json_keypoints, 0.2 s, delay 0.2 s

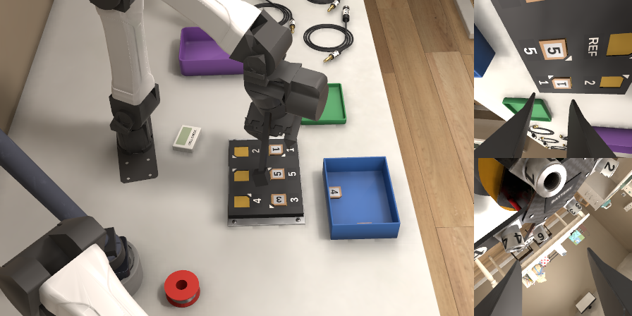R 275 -350 123, 84 34 -42, -8 85 53, 75. L 313 181 62, 28 43 -86, -86 51 -2, 40. Camera 131 -604 877, 9 68 -73, 98 -18 -4
{"right": {"points": [173.7, -391.6, 172.6, 278.6, -390.5, 97.5, 270.6, -310.2, 147.6]}, "left": {"points": [278.9, 129.5, 164.6, 287.1, 196.7, 61.1, 338.4, 165.9, 62.5]}}

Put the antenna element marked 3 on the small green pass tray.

{"left": {"points": [237.0, 105.6, 164.0, 288.5, 164.8, 68.4, 316.1, 111.7, 69.2]}}
